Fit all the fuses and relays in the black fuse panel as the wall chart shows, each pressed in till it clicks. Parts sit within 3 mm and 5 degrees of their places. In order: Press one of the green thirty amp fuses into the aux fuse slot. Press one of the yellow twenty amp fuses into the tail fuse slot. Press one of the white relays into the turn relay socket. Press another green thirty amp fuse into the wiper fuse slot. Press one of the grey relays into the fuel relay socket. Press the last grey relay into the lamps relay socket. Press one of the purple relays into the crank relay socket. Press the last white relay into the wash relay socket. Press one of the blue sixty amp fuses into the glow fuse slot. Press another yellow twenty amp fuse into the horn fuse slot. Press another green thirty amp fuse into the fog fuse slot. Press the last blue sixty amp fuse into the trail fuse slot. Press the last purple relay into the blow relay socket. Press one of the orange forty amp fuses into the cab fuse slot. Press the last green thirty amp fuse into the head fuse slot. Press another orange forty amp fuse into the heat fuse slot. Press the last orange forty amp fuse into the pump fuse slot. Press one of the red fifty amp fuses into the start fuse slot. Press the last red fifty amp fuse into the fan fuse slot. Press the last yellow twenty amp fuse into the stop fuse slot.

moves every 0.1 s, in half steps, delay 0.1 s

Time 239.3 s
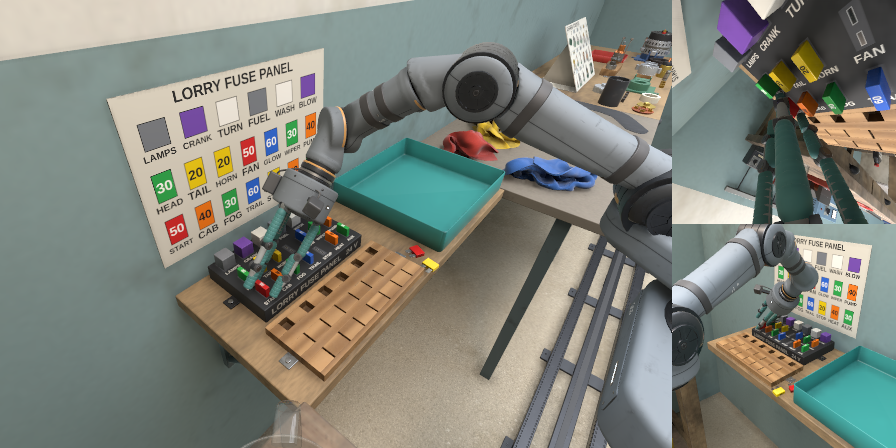C537 R470621364456574448547568557042e549539381

R511470507504496501460
R528482514510488503460
R554492527521476505500
R576496540531466508500
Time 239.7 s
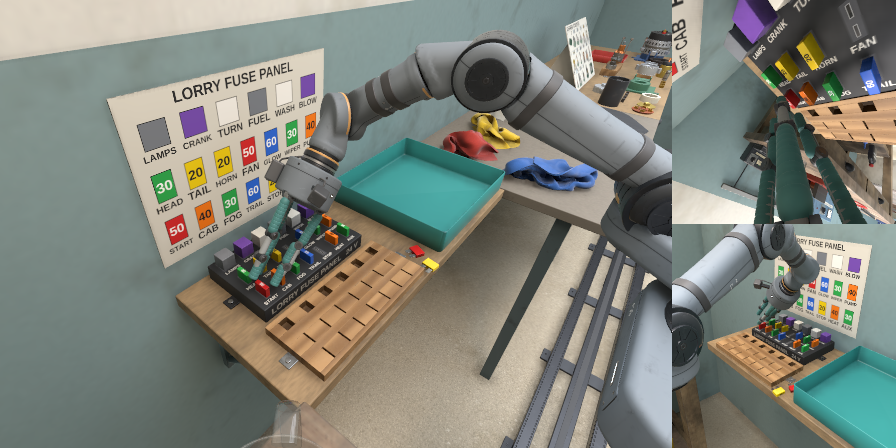C537 R474615366458576450542565563023e554532381

R589498544538458509500
R592500548542452508500
R592500548539448507500
R592500548539446503500
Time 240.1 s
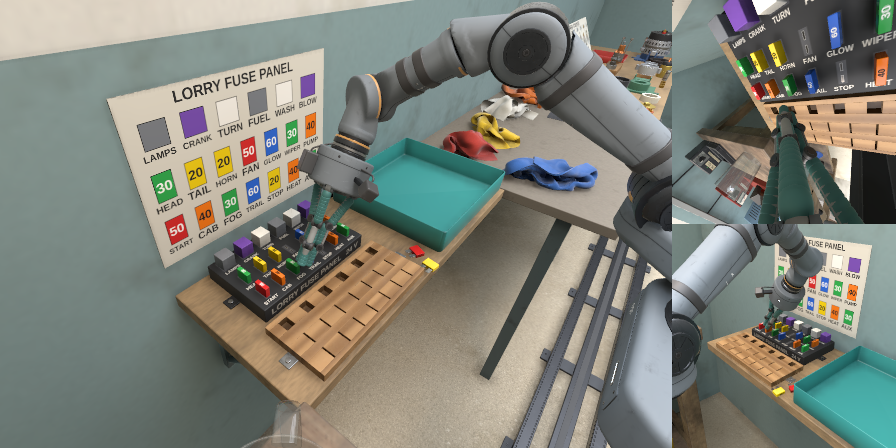C537 R490615375465585460518548586002e563525381

R594500547536444499500
R593500545536444497500
R594502547534444497500
R594502547532442496500
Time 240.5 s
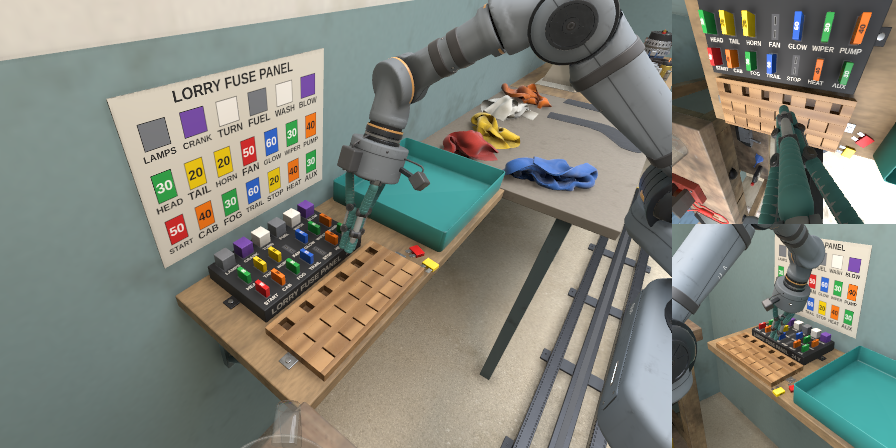C537 R510615384478594474480522596002e573518380

R594506549529440492500
R592512548529442488500
R589528546526444486500
R585544545522448487500e522504501
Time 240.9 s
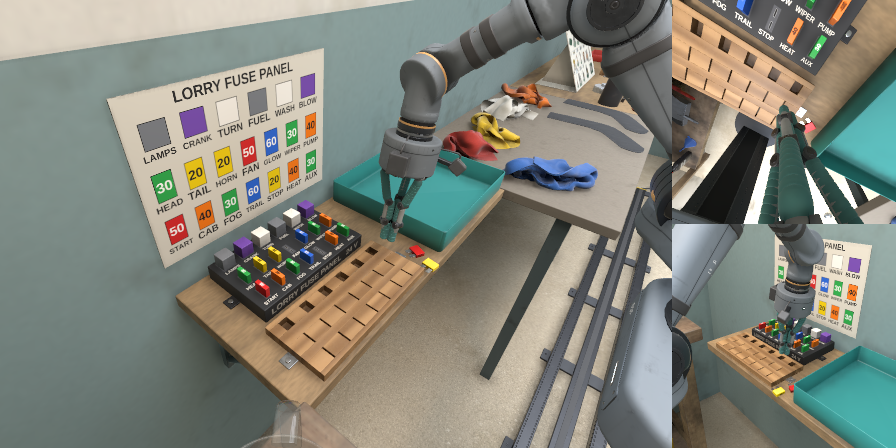C537 R531616394490599488442504581001e582512378

R568556535515460490500e513518508
R546558524509476493500
R522544511506490497500
R505528503502496500500
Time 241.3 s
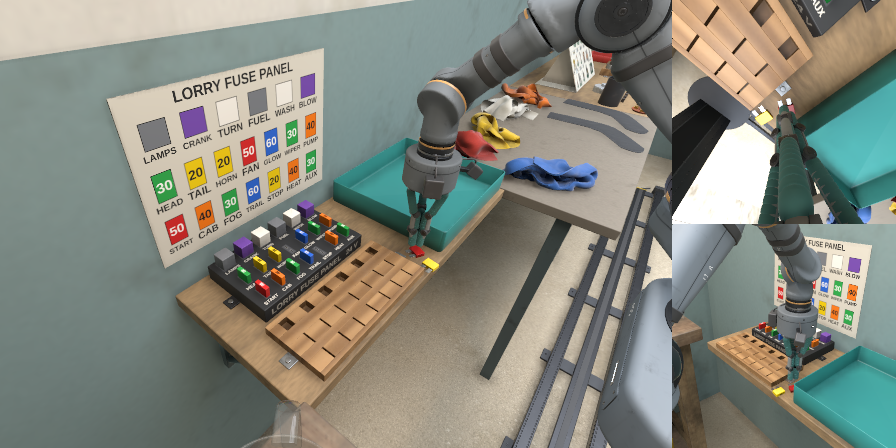C537 R546627402500600499421501561001e585515380

R500512500
R500506500
hold
hold
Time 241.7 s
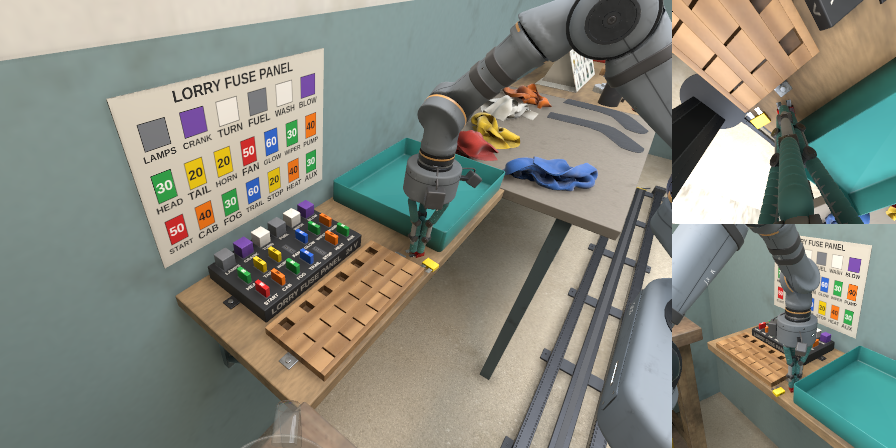C537 R546631402500600500419500559001e584517380

hold
R500504500
R500510502500502498500
R498510502
R498508502
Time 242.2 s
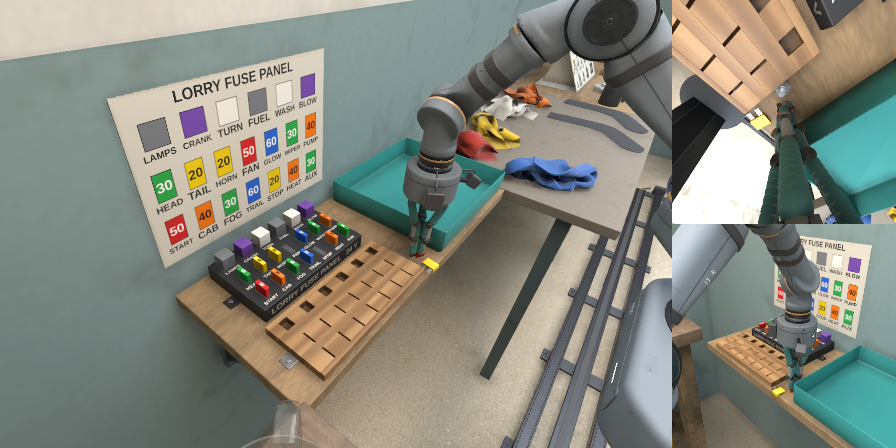C537 R546632402501600500420501560001e583518381

R495508509
R492508515500502500500
R484508518500520500500
R478508515500542500500
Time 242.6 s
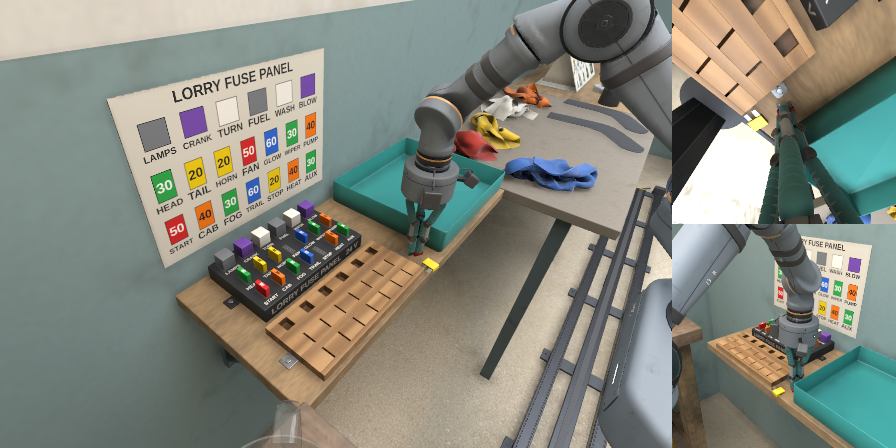C537 R545632404501600500422501562001e581519382

R470508516500562500500
R464508519500574500500
R462508519500578500500
R462508519500580500500
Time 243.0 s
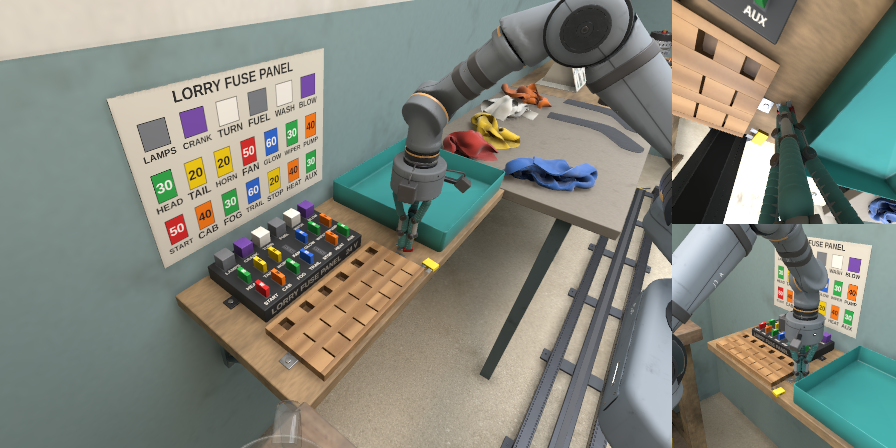C537 R539632408501600500459501591001e577521384

R462508519500580502500
R462508519500580502500
R462508519500580502500e479526511
R464508519500578500500
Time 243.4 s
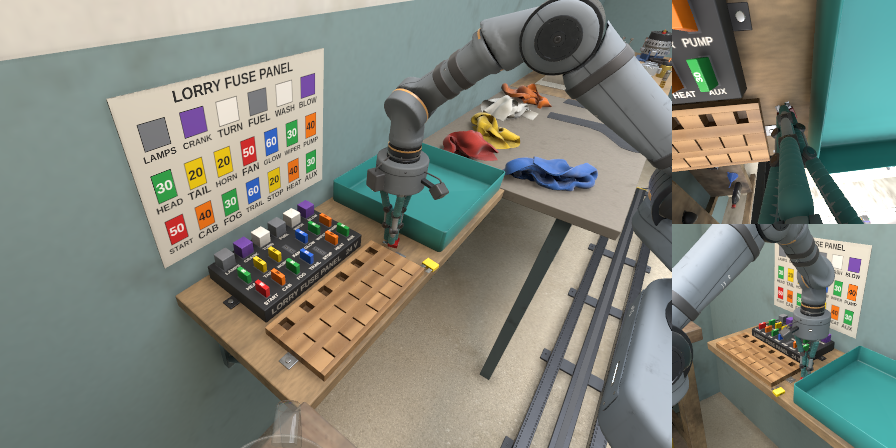C537 R532632412501600499517500599001e571525387

R470508516500568502500
R476508514502554502500
R485508508500532502500
R492508503
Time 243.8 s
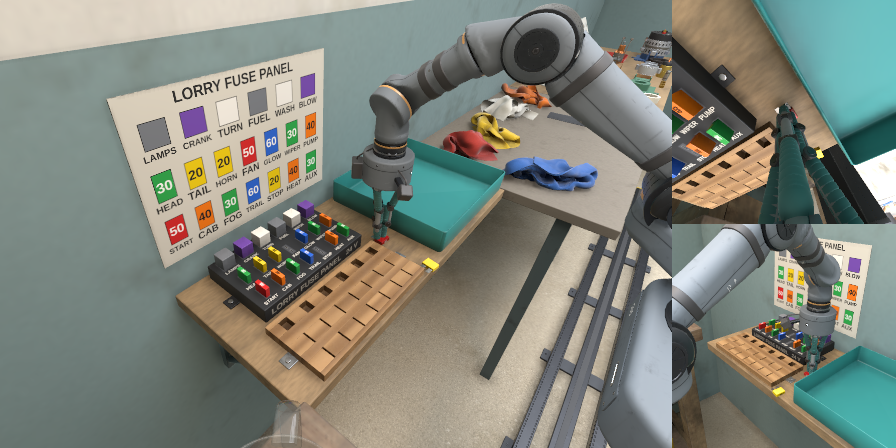C537 R526632415501600500559500581001e568528388

hold
hold
R498490500
R498472500500496500538
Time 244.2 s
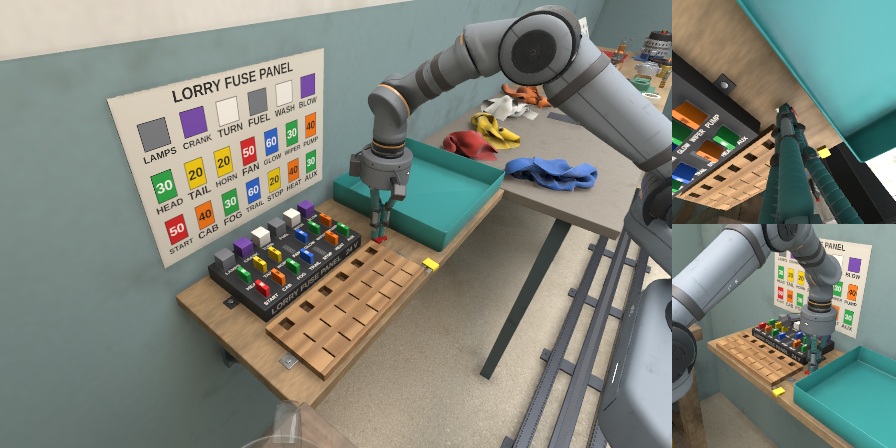C537 R526632415500600499560501580001e568528388

R502462498500482500500
R503464493500466500500
R505480491500448500500
R505494489500434500500
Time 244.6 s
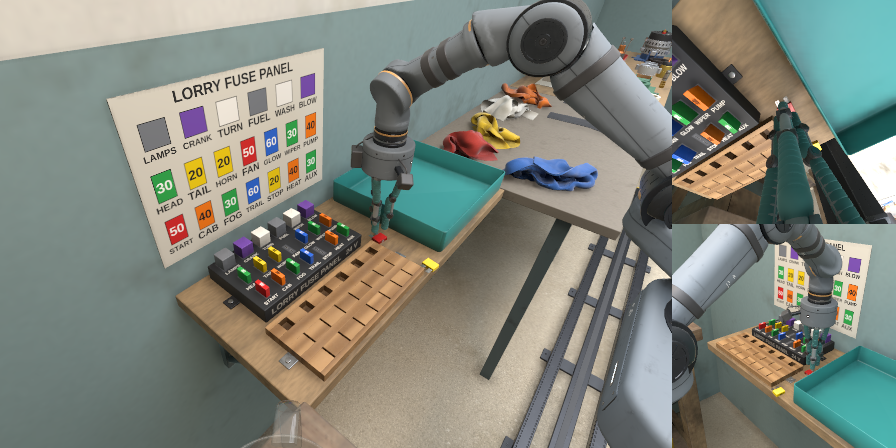C537 R526624414499600500545501589022e571523386

R507500489500428500500
R507500489500426500500
R507500489500428500500
R507504491500434500500
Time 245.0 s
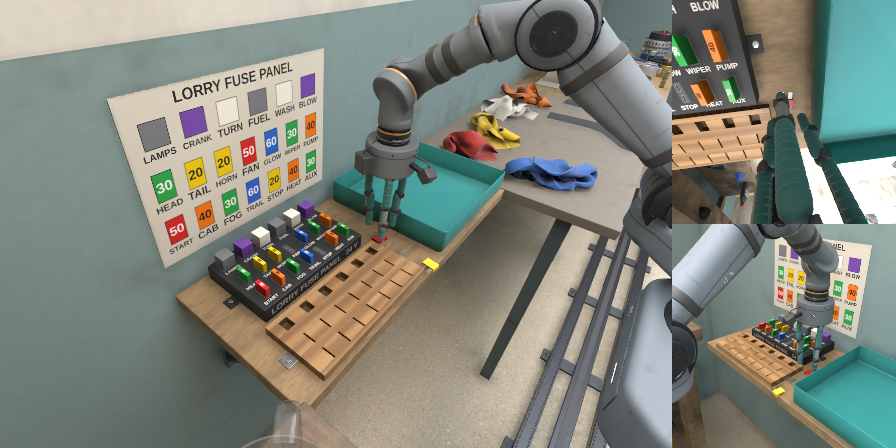C537 R527624412500600500499500600044e571522385

R505512493500450500500
R503520495500470498500
R502524498500486498500
R500520500
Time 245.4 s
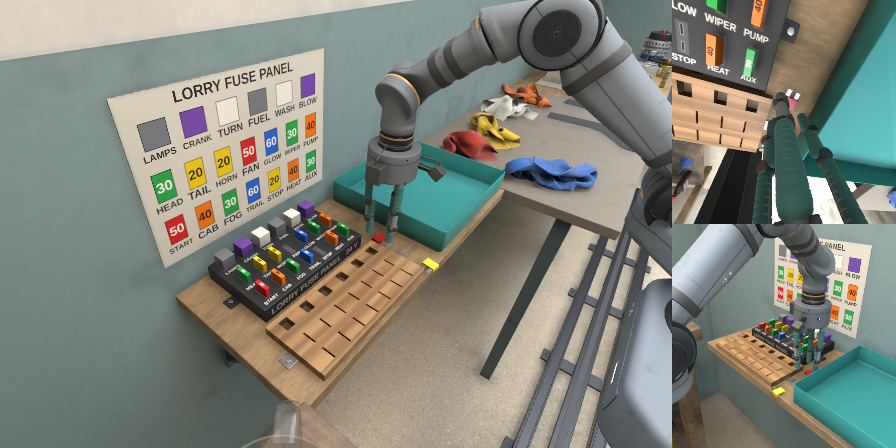C537 R528626411500600500462500593044e571522385

R500512500e502512502
hold
R500502500
hold
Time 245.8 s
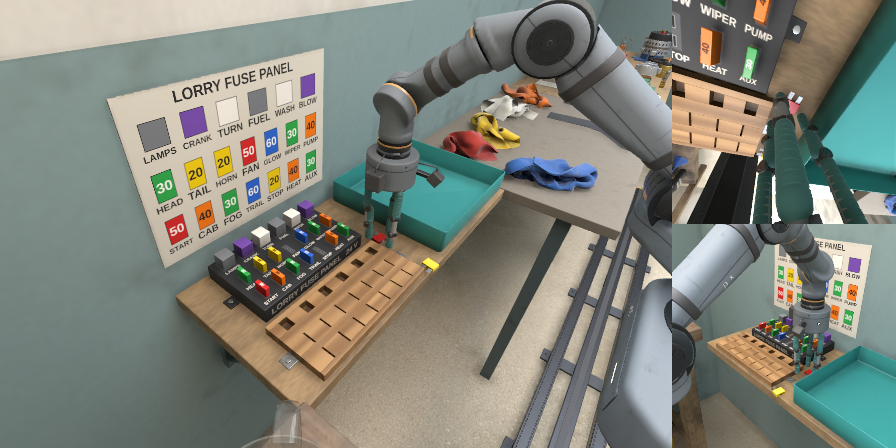C537 R529629411501600500460501592044e571524385

hold
hold
R502490500500496502497
R502482502500488502500
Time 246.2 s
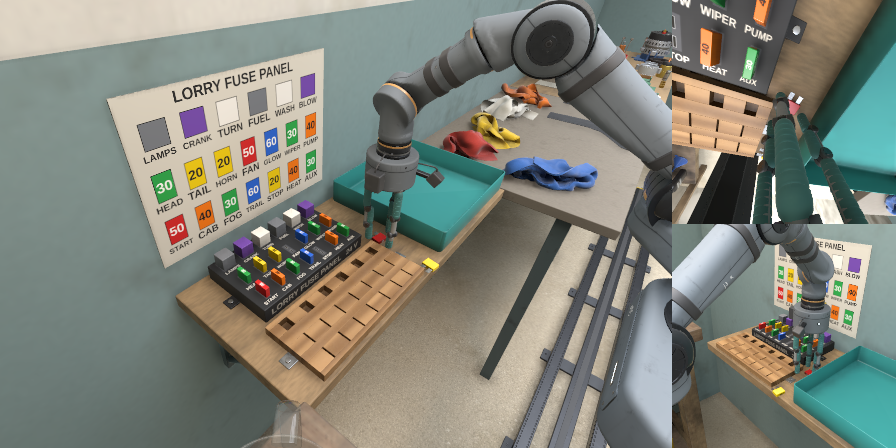C537 R528629411501600500460501592044e571524385

R506486501500474500500
R508498501500462498500
R508502501500464500500
R506504501500474500500
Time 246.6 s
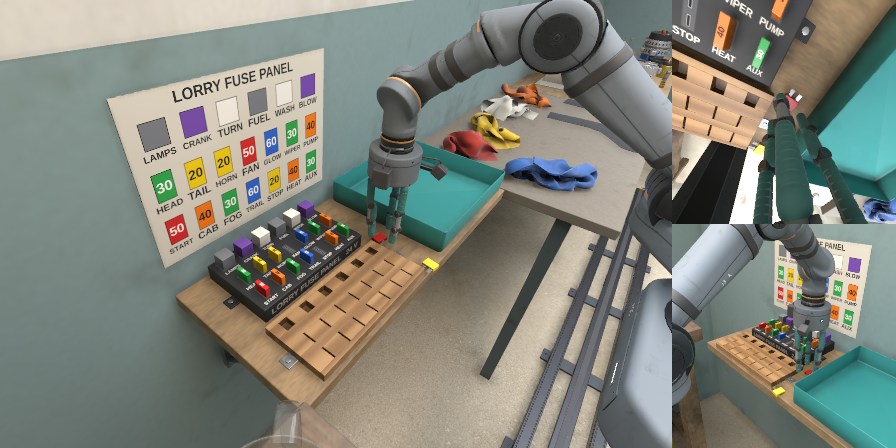C537 R530627411500600500442500581041e573522385

R504508499500486500500
R500514500
R498512500
hold
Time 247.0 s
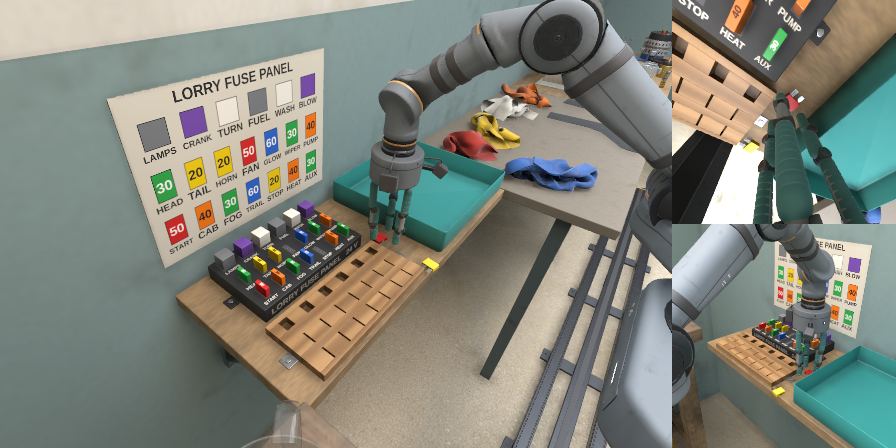C537 R530629411500600500434500576040e573523385

hold
R502522500500502498500
R502536500499502496493
R504538501
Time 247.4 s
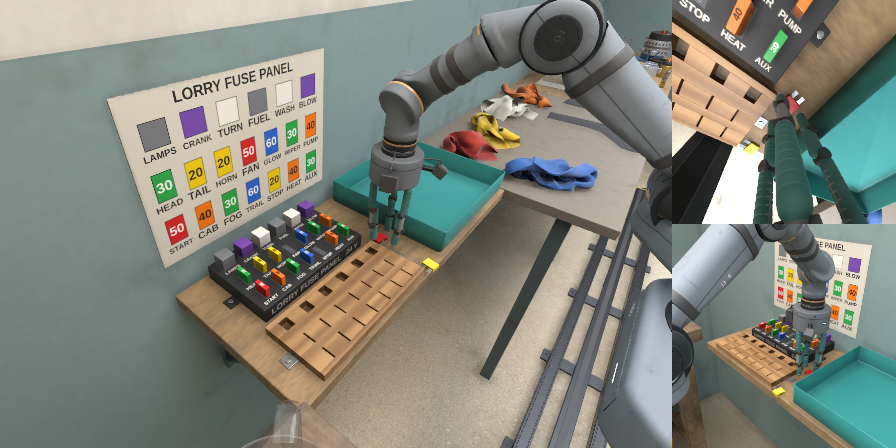C537 R530629411499600500435499576040e573523385

R506540501
hold
R510540501501502490500
hold
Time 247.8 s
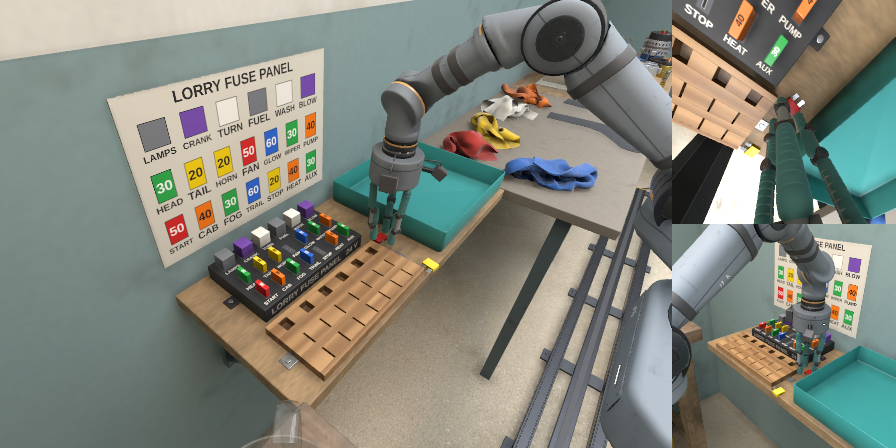C537 R529629411496600499435498576033e573524386

hold
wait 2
R510538501500502488507
hold
hold
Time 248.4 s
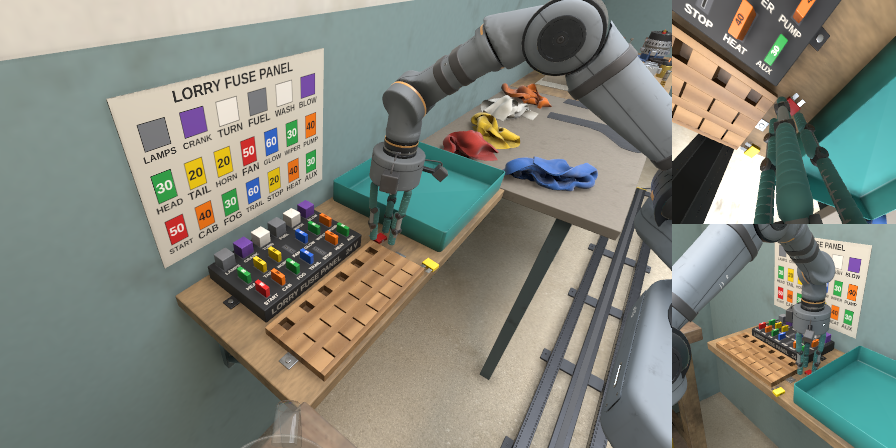C537 R529629411496600499435498576033e573524386

hold
R508538501
hold
hold
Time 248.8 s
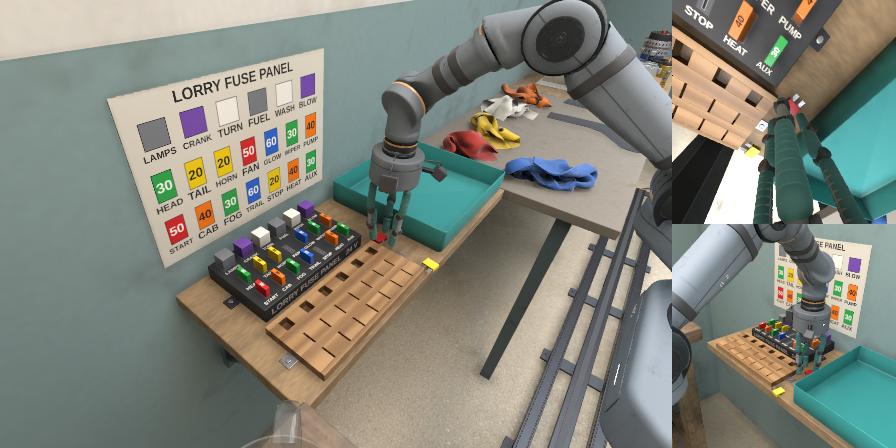C537 R529629410496600499435498576040e573524386

hold
R514524502
R514510502
R514502502
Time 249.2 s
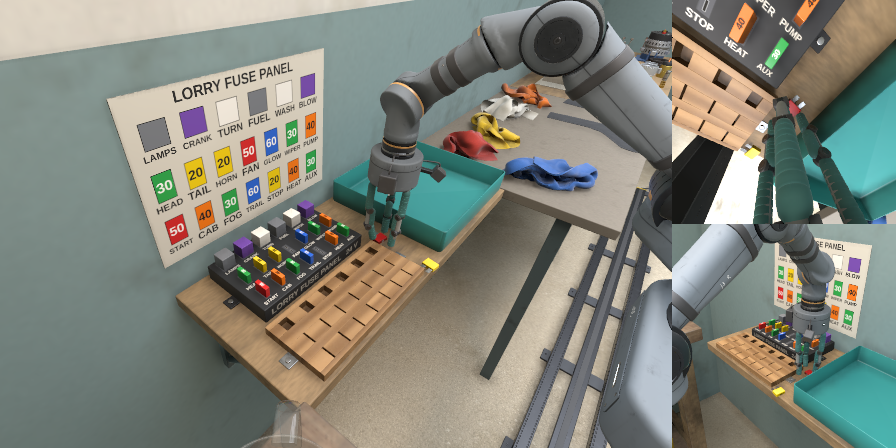C537 R528629410497600499435499576040e573524385

R508494501501500494460
R500494502501490496460
R495498505501480496500
R491502507502472498500
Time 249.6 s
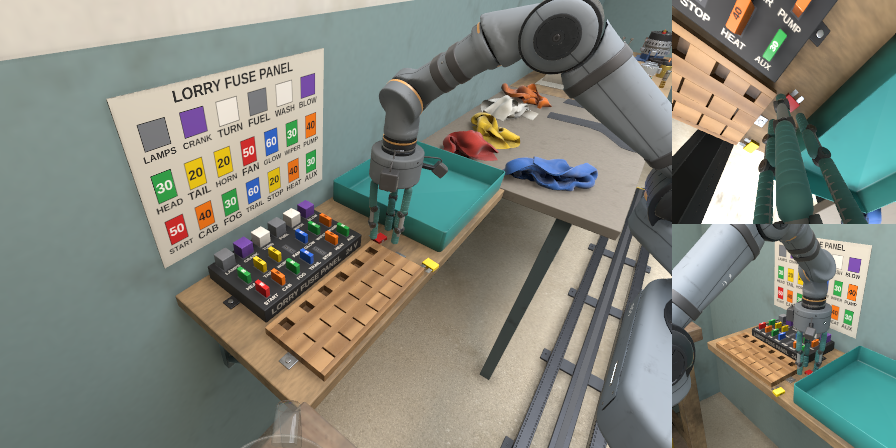C537 R530628411500600499431501573032e572523385

R491504509502468500500
R493504507500468500500
R493506507500472500500
R493512505500482500500
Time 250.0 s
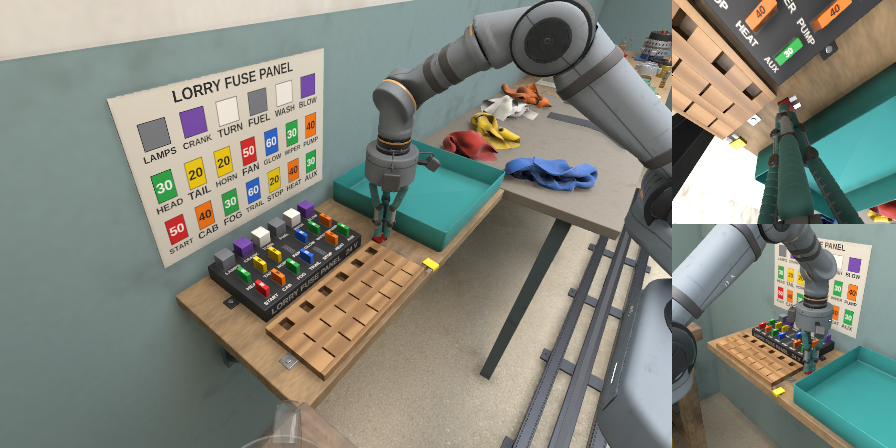C537 R528629413501600500417501555002e570525386

R496516503500492500500
R500512500
R500506500
hold
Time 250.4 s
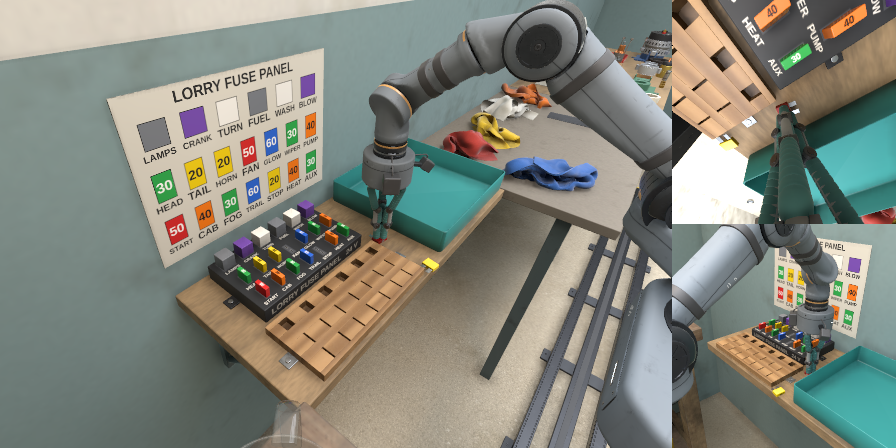C537 R527631413501600500413501550002e569526387

hold
R500504500500498502500
R500508500
R500508500
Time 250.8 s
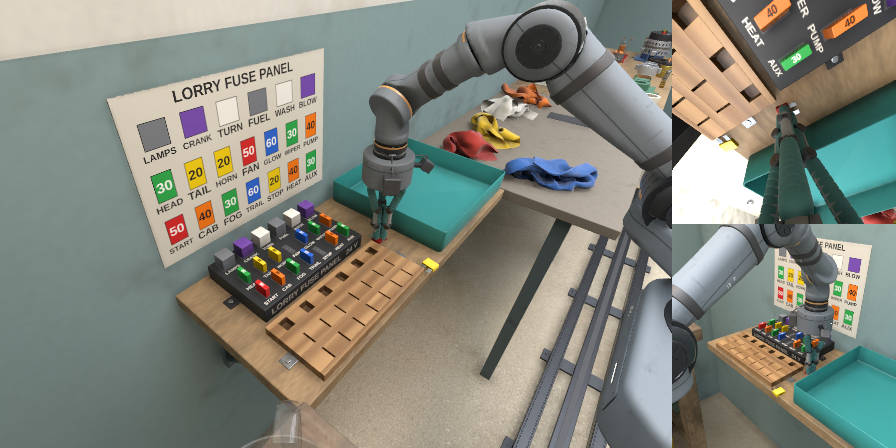C537 R527632413500600500413500549001e569526387

R500508502
R499508504500510500500
R497508508500520500500
R494508513500530500500
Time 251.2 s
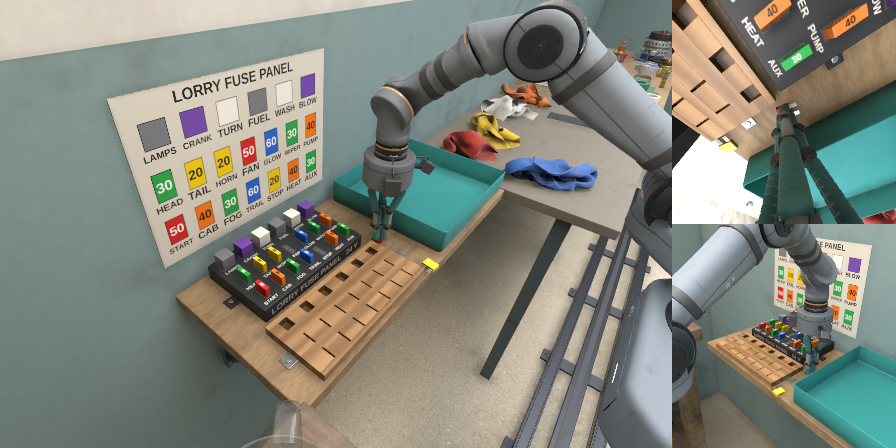C537 R527632413500600500415500553001e569526387

R492508517500536500500
R492508517500532500500
R496508513500526500500
R497508508500516500500
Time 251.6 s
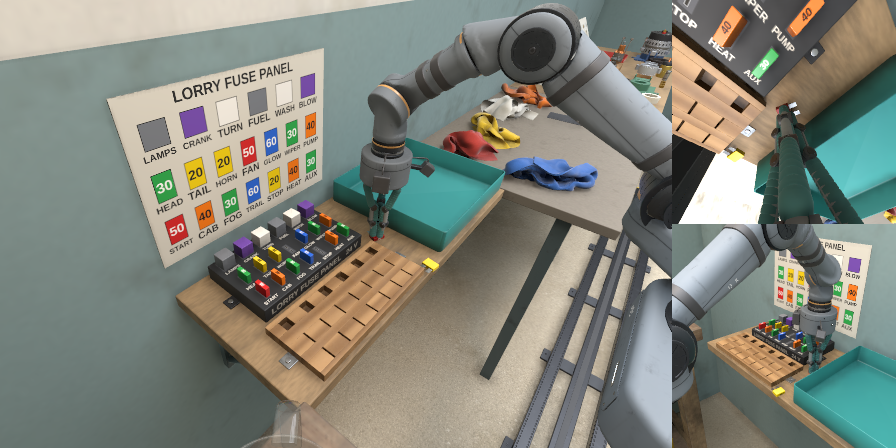C537 R526632416500600500428500570001e568527388

hold
hold
hold
R500494502
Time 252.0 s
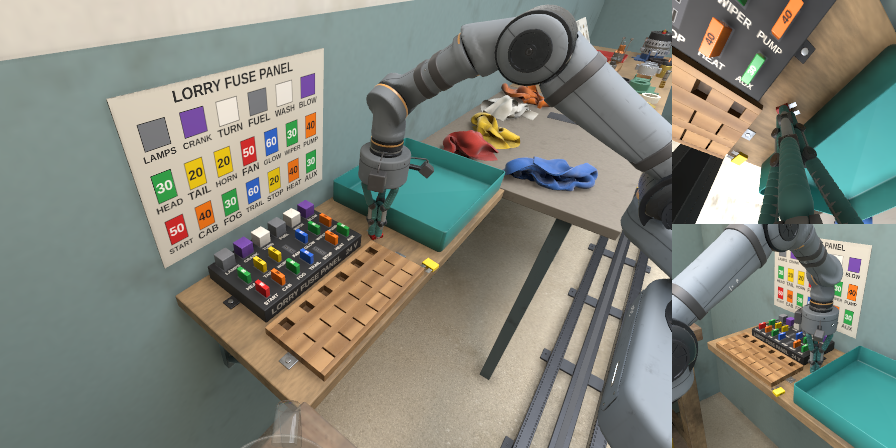C537 R525632417500600500433500574001e568528389

R502482502500502500538
R504480497500510498500e509494495
R503488492500520498500
R504496487500534500500
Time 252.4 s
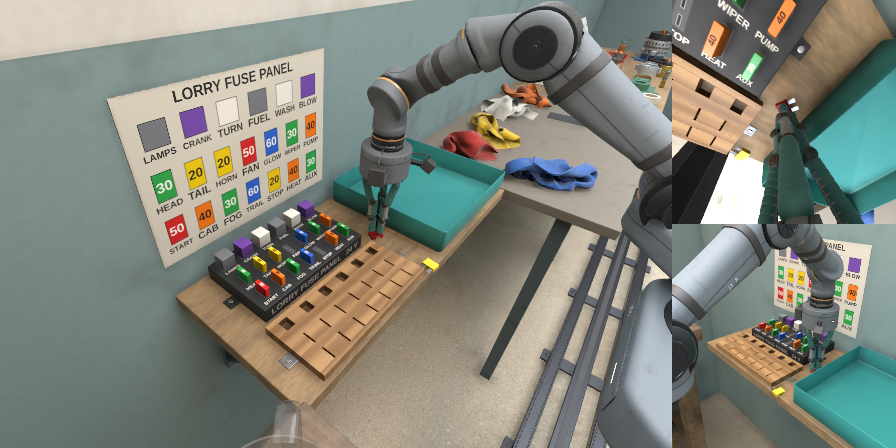C537 R526629416500600500437500578009e569527388

R506500483500546500500
R506500485500540500500
R505500489498528500500
R501504496498514500500
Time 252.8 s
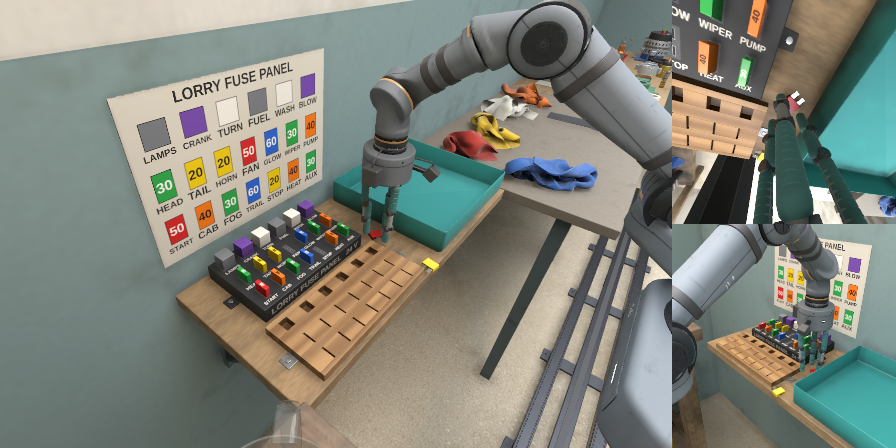C537 R527628413500600500461500592043e570525386

R500508500
hold
R500504500
hold
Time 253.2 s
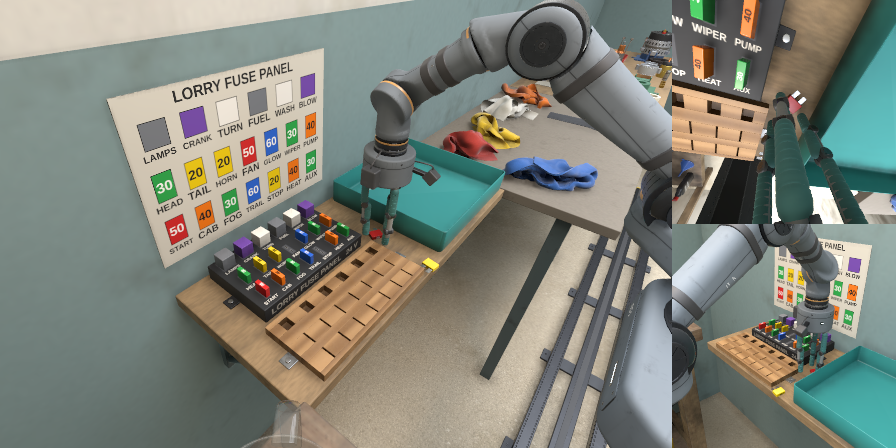C537 R527630413500600499465500594044e570525386

hold
hold
R500502502500496500500
R503508504502492500500
R502514502502492500500
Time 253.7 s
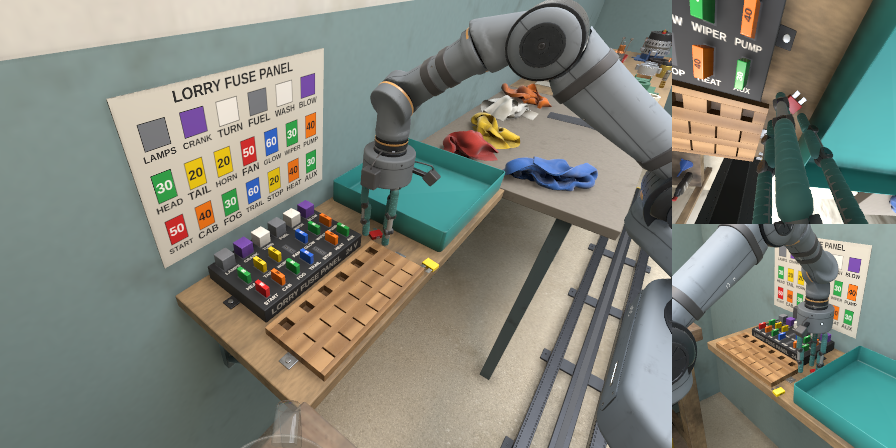C537 R527630413500600500463500593044e570526387

R500518500500496500490
R498514500
hold
R500502500
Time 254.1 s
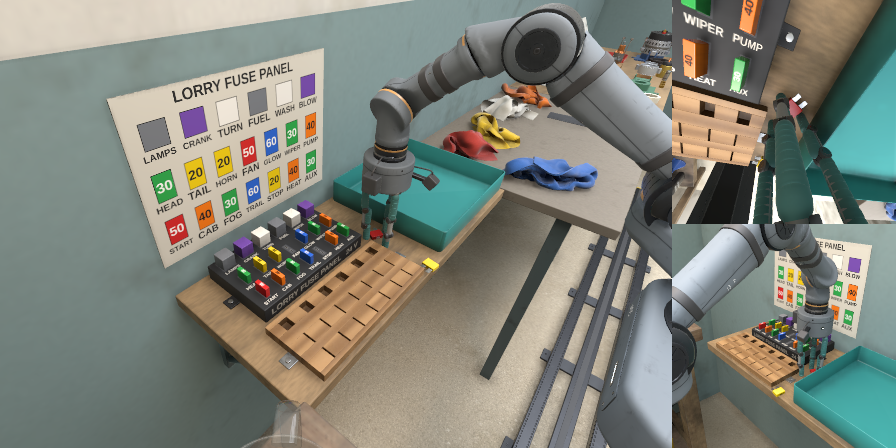C537 R527633414500600500461500592038e569527387

hold
hold
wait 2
R500486500
R500466498
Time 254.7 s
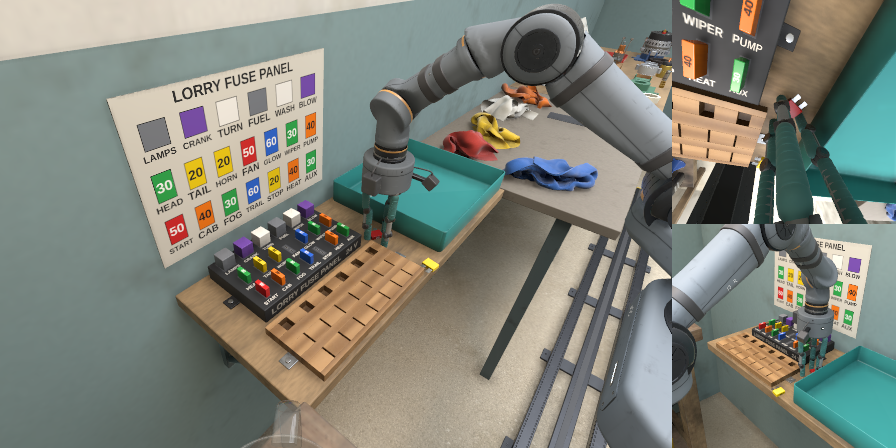C537 R527633414500600500461500592035e569527387

R495442497500502500500
R490426489498504500500
R470416474492512503500
R449420457489520508500
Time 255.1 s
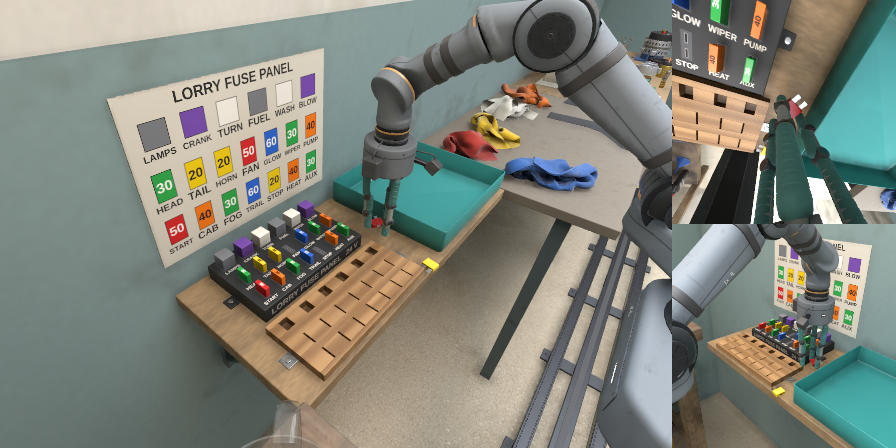C537 R526622413500600500462500593035e571521385

R433438443485530508500
R424458436481536509500
R422480434477536511500
R422496434477536511500e475520493
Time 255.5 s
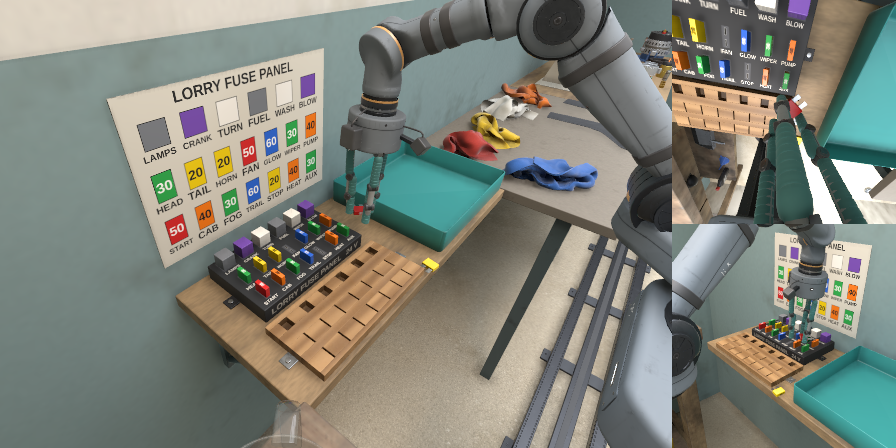C537 R511607400491599488485510598035e566518380

R424502434477536509500
R422502432475536508500
R420502433473536506500
R420502435473536506500
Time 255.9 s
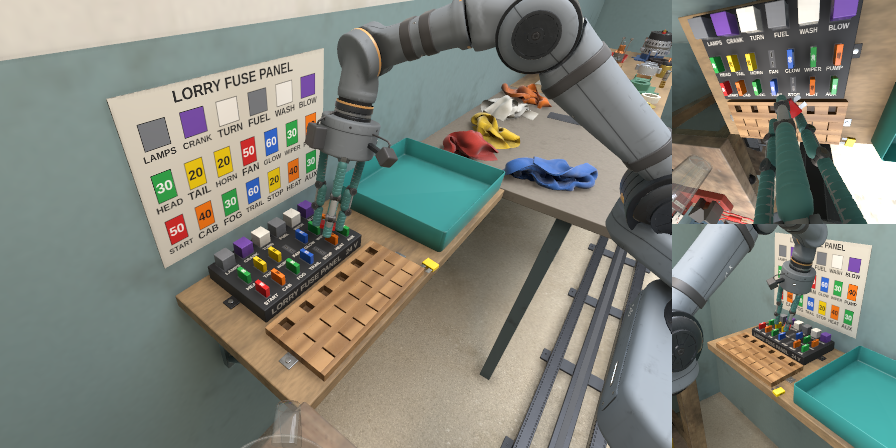C537 R496607387481595477507525597035e561522379

R422500436473536506500
R424502436472534504500
R422506434472534502500
R420514435470534502500
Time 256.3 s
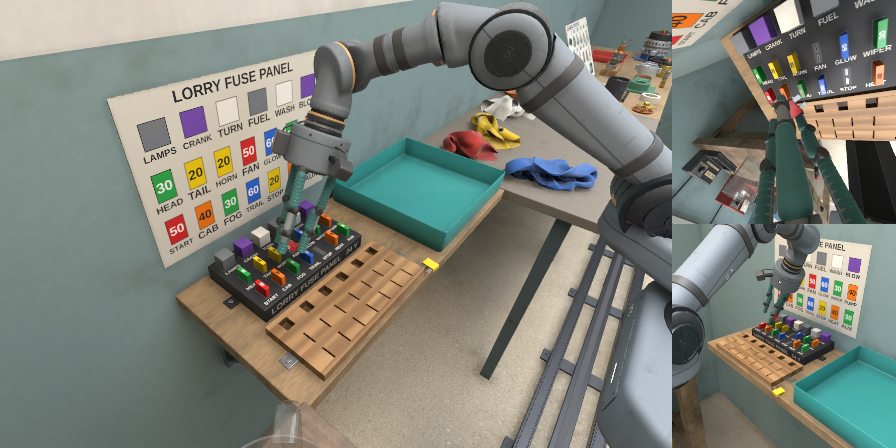C537 R479607373471589464530544584035e553527377

R424528436472530502500
R431542443476526499500
R450550459482518501500
R466552475488510502500
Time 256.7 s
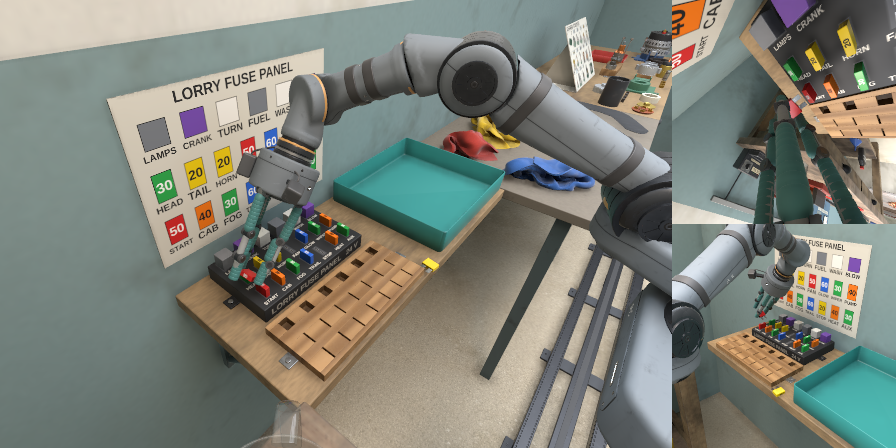C537 R463613360462580454547560565035e543535374

R485540492494506503500e492536503
R496526499
R502512502
R502506500
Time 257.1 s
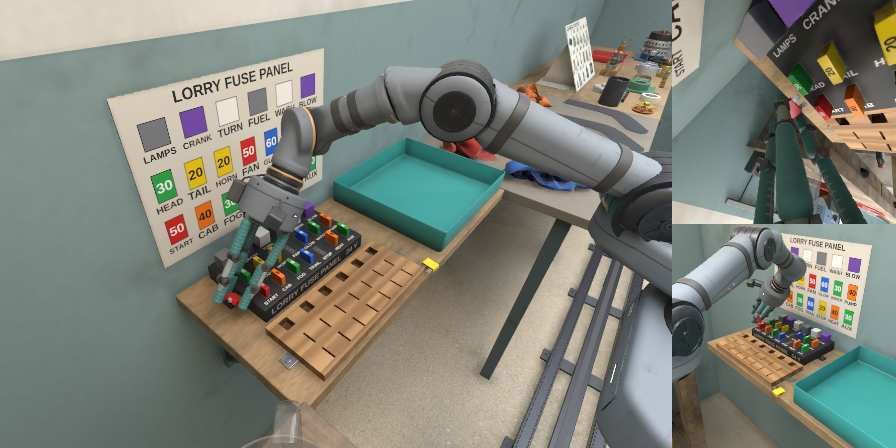C537 R458621356459577451550563559035e540543374

hold
hold
hold
R503496506
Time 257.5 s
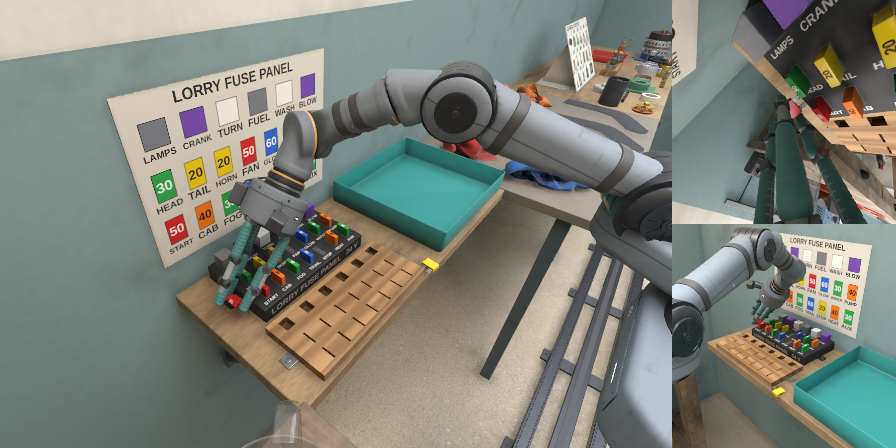C537 R458622356459577452549564559035e541543374

R506494511502500498500
R510492513
R510492513
R512494514
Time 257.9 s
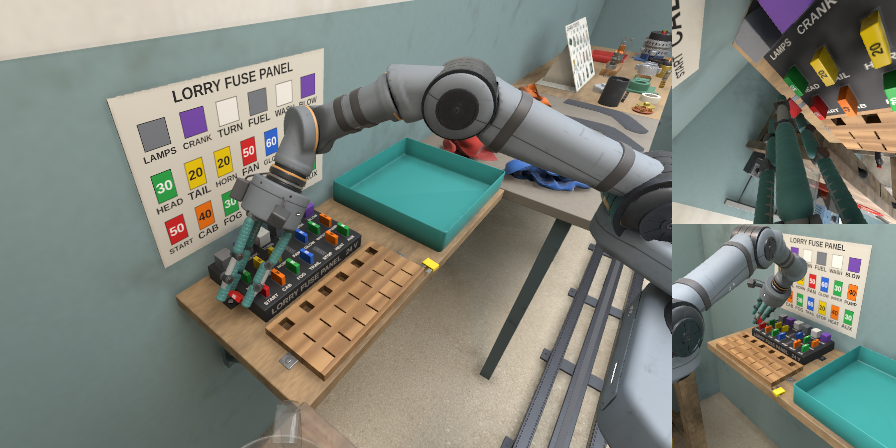C537 R460620358459578452550563560035e541542374

R512496514
R510498513
R507498509500500500490
hold
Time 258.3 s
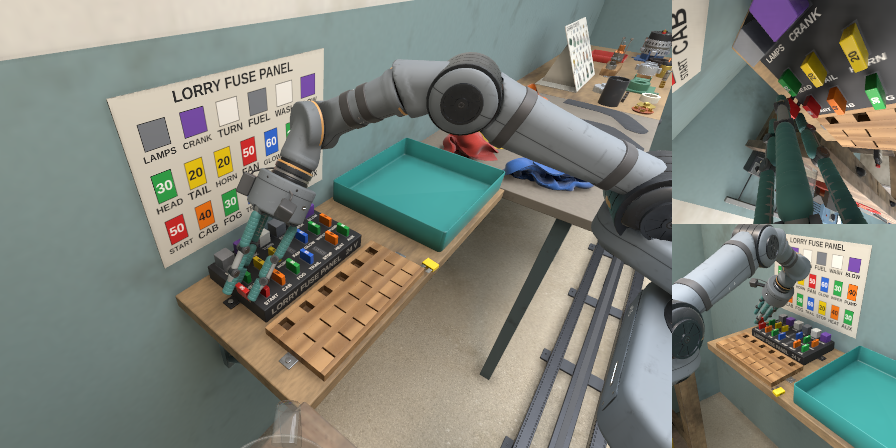C537 R462619361459578452550563559035e543541376

R500500502
hold
hold
hold
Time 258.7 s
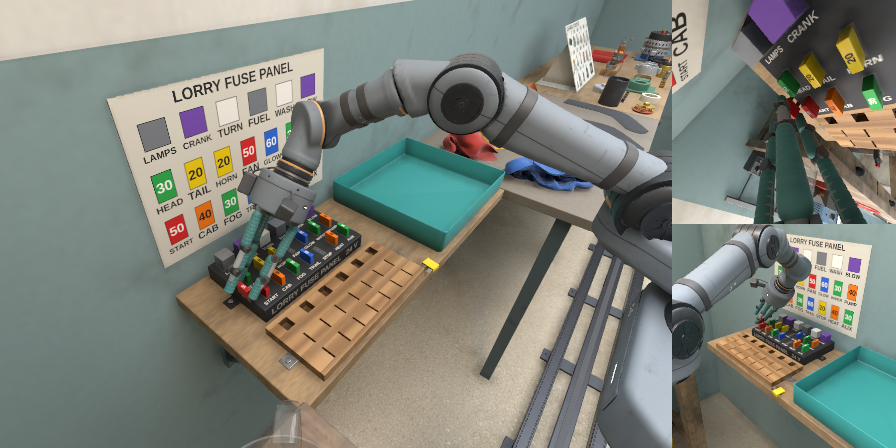C537 R462620361459578452550563559034e543541376

hold
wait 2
R500486500
R502470502
R508452513
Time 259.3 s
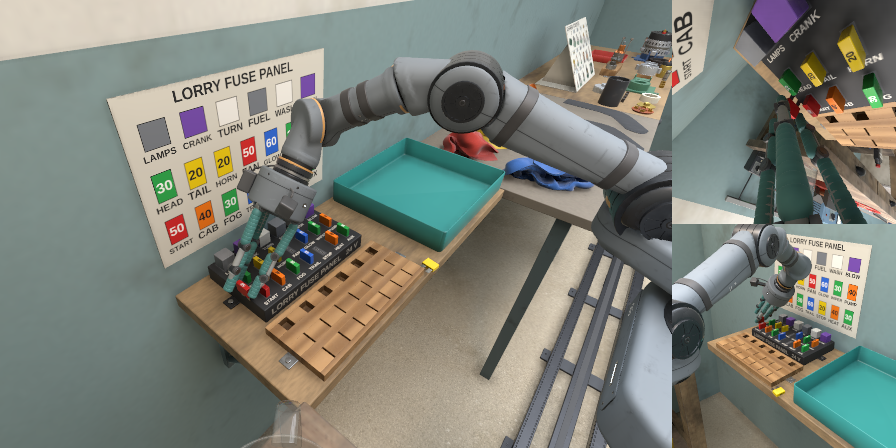C537 R462618361459578452550563560034e543540376

R516446530
R526460555496498503500
R535480574494498503500
R539494587494500503500
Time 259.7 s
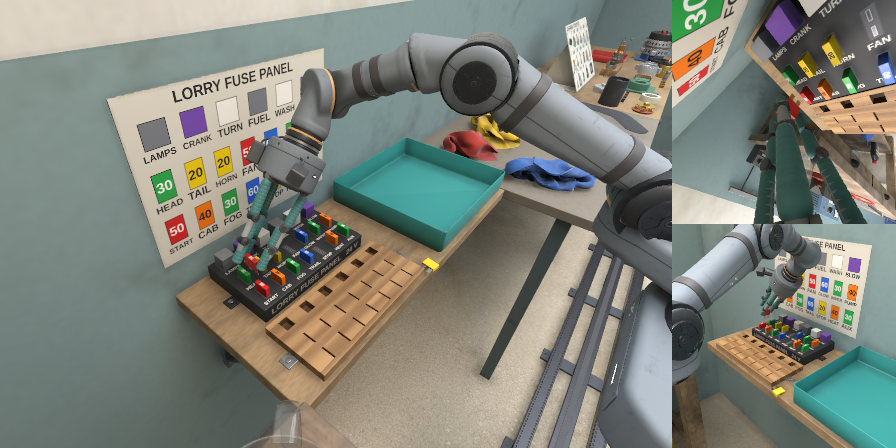C537 R466608369459577451549564559034e547535379

R539502589495500505500
R540510583495500505500
R535520574496500503500
R524530553
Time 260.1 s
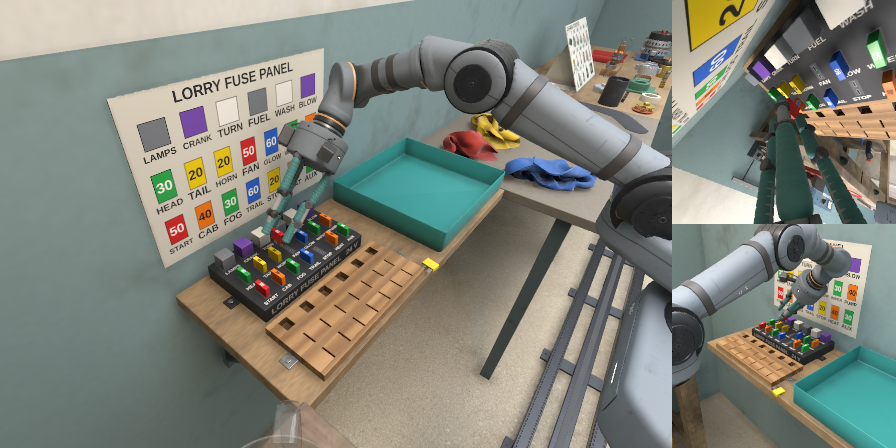C537 R475609388456574448547568557034e553539391

R512538531498500500500
R506532511
R501522504
R500510500
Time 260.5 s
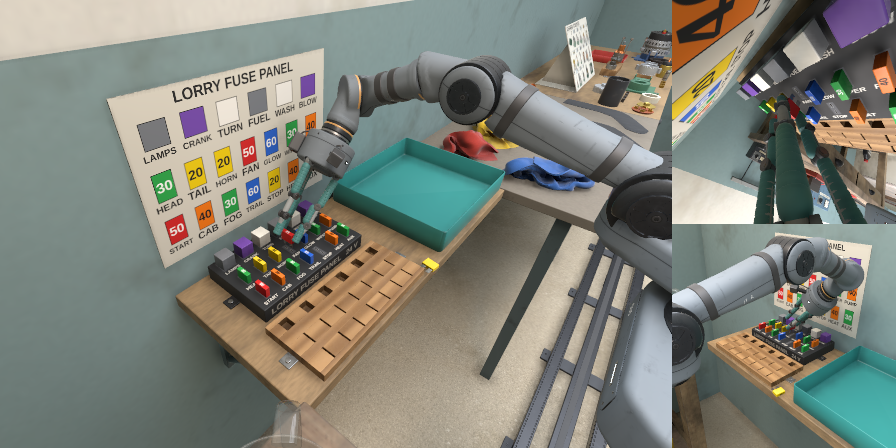C537 R478616394456573447547569556034e554546396

R500504498
hold
R500500500
hold
hold
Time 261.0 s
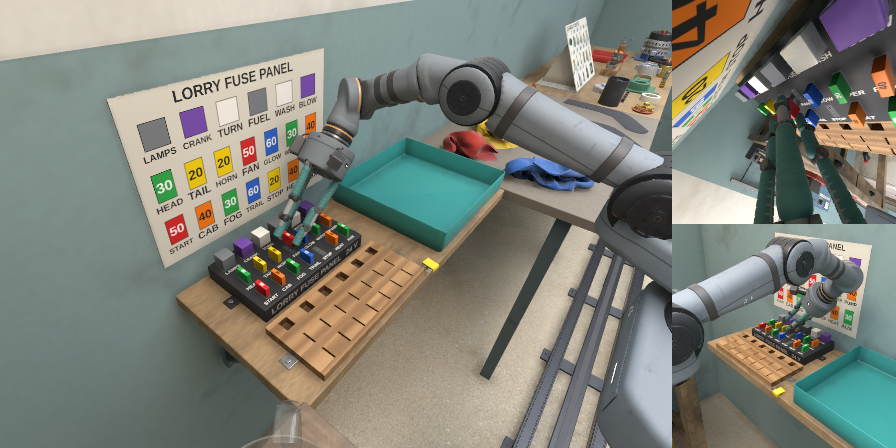C537 R478617394456573447547568556034e554546396

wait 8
R500502500502500500500
R502506500
R502508500
R500510502
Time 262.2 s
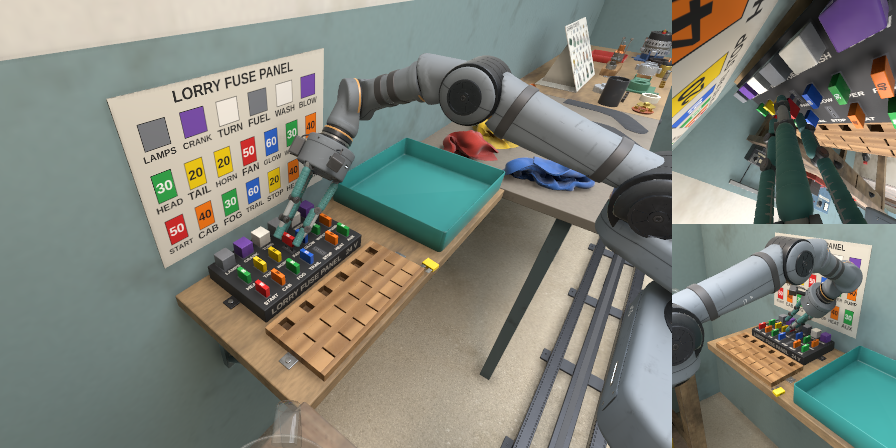C537 R478618394456573448547568557034e554546396

R500514502
R500516500
R500514500
hold
